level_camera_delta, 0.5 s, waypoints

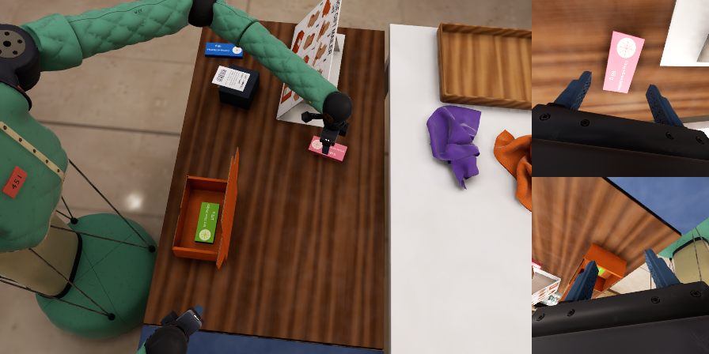R -195 1284 193, 5 91 42, -78 30 -55, 70. L 212 1382 771, 3 100 8, 36 -9 93, 83. Base. Camera 1480, 0 91 42, 100 0 0

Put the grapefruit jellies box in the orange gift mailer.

R500500500 L499538505500500500495 B500500500
